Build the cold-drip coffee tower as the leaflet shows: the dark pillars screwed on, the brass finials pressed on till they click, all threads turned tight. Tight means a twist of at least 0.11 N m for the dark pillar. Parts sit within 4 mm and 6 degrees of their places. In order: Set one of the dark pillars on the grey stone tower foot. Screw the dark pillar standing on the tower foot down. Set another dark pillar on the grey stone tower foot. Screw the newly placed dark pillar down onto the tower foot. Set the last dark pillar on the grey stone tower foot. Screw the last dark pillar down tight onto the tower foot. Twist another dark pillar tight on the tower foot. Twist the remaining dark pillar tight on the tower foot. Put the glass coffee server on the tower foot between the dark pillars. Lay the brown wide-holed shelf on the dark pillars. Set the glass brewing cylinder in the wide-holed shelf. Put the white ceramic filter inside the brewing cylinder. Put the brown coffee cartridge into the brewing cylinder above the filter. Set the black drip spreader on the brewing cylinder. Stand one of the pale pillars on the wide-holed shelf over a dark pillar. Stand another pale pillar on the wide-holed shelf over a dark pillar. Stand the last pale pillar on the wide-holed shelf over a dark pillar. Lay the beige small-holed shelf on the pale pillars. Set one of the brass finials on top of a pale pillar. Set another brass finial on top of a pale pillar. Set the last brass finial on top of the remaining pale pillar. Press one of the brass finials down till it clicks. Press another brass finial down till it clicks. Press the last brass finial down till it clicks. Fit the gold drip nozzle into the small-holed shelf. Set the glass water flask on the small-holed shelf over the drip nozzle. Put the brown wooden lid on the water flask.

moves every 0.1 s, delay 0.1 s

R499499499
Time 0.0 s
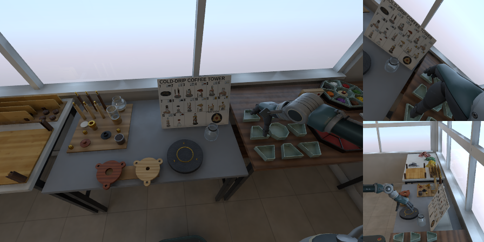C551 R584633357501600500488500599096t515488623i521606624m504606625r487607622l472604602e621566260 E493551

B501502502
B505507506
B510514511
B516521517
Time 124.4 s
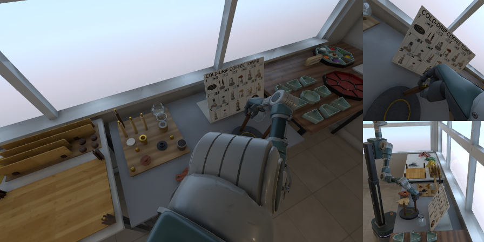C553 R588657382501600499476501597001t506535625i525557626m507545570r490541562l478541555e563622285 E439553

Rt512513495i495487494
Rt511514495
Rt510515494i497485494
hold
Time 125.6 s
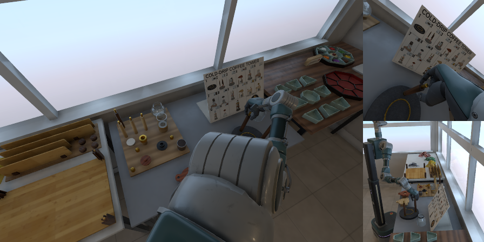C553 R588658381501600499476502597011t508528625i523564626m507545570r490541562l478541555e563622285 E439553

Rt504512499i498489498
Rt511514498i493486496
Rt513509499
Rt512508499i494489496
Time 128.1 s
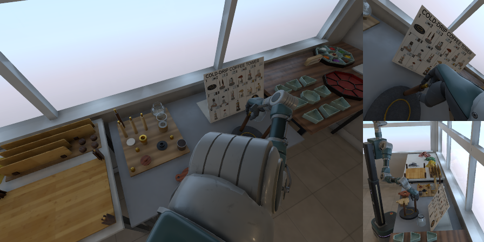C553 R588658381501600499476501597013t515527624i515566625m506544574r490541564l478539558e563622285 E439553

Rl501500501
Rr500499501
Rl501499500
Rr500499501
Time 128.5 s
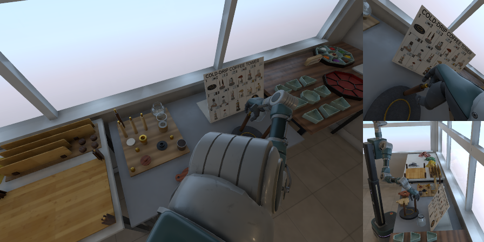C553 R588658381501600499476501597026t515519624i515575625m506544574r490540566l479539559e563622285 E439553

R499494500
R499486500
R498473500
R495462500
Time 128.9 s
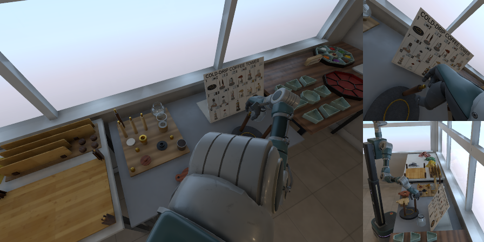C553 R588654381501600499476501597026t515518624i515575625m506544574r490540566l479539559e564621285 E439553

R482461501
R464470502
R450481502
R445488502500499500500
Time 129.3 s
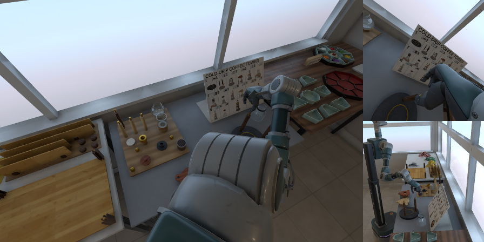C553 R578640382502600499476501597026t515518624i515575625m506544574r490540566l479539559e565620286 E439553

R444492502e481510506
R444494502
R444496502
R444497502500499500500
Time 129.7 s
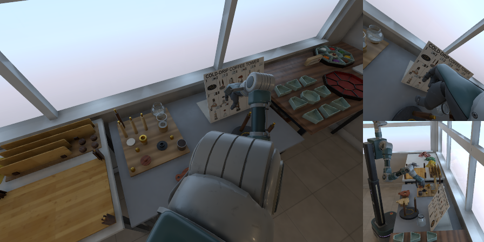C553 R555637383502600499475501597026t515518624i515575625m506544574r490540566l479539559e558625287 E439553

R444497502
R444497502500499501500
R445498502500499501500
R445498502
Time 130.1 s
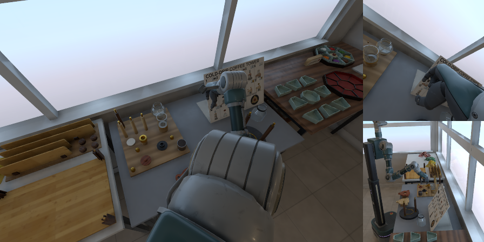C553 R532636385501600499474501597026t515518624i515575625m506544574r490540566l479539559e550628290 E439553

R444499502500499500500
R444499501
R445499501501499500500
R445499501
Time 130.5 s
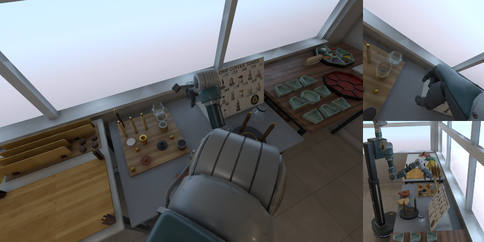C553 R509636386502600500473501596026t515518624i515575625m506544574r490540566l479539559e541629295 E439553

R445500501
R445500501500499501500
R445501501
R446501501500499500500
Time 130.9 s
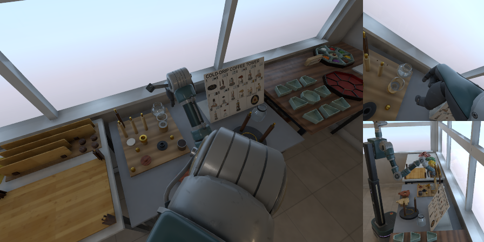C553 R486636387501600500472500596026t515518624i515575625m506544574r490540566l479539559e529630301 E439553

R446501501501499500500
R445500501
R445501500501499501500
R446501500
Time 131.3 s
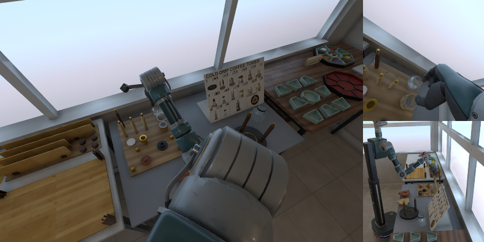C553 R463637388502600501472500596026t515518624i515575625m506544574r490540566l479539559e515628306 E439553

R446503501
R446503501500499500500
R446504501
R446506500
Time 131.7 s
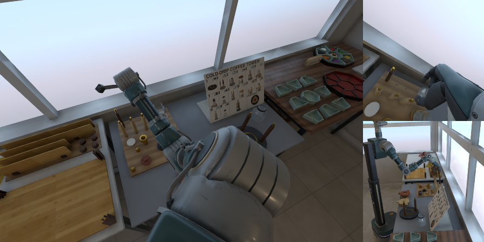C553 R437639389502600500470500596026t515518624i515575625m506544574r490540566l479539559e496623310 E439553

R449509500
R453513500501499501500
R465516500
R480517499
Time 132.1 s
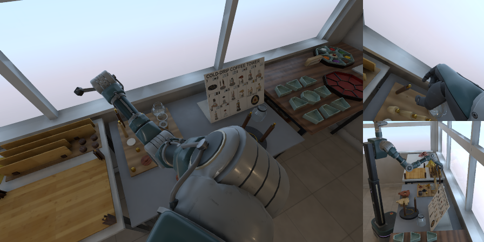C553 R419644390501600501470500595026t515518624i515575625m506544574r490540566l479539559e486618311 E439553

R493513499
hold
hold
hold
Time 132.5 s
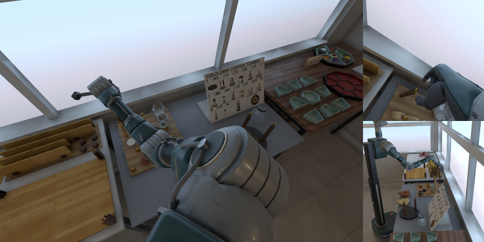C553 R415648390501600501470499595026t515518624i515575625m506544574r490540566l479539559e483617311 E439553

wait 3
R502499498
hold
R502499498
hold
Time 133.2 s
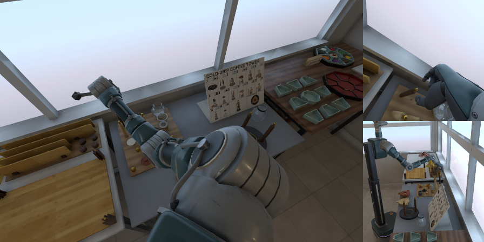C553 R416648390501600501470499595026t515518624i515575625m506544574r490540566l479539559e483617311 E439553

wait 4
R500506498t500505500i500495500
R500513498
R500523497i500495500
R500527498t500504500i500495500
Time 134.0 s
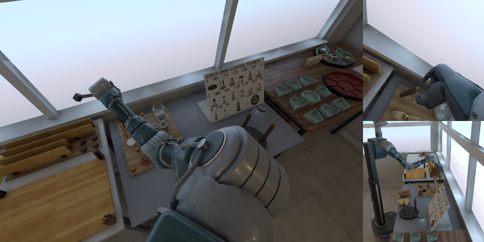C553 R416651390501600501470499595021t515522624i515572625m506544574r490540566l479539559e483618310 E439553

R500525498t500503500i500495500
R500517498t500503500i500495500
R500509498t500504500i500495500
Ri500495500
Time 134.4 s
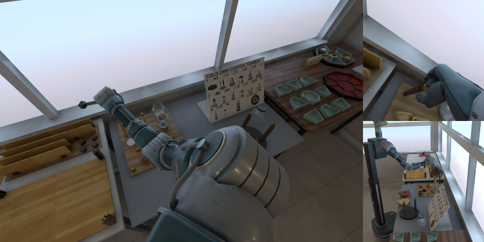C553 R416661390501600501469499595015t515525624i515566626m506544574r490540566l479539559e484619309 E439553

Rt500504500i500495500
Rt500504500i501494500
Rt500504500i501494500
Rt500502499i501496498
